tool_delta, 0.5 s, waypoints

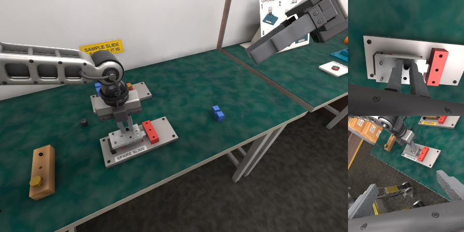R 145 133 282, -74 67 -1, 31 36 88, 110. L -148 399 327, 0 100 0, 95 0 32, 15. Base. Camera 1285, 0 73 69, 100 0 0

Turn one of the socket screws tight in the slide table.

L501500500500501376500 B500500500
